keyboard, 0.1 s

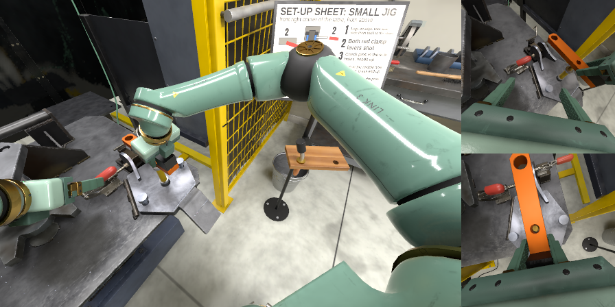R -212 383 352, -29 93 23, 58 -2 81, 38. L -345 325 219, -9 71 70, 99 0 12, 90. Base. Head -24 46. Camera 560, 0 72 70, 100 0 0

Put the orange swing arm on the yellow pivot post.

R> a1 f2 x37
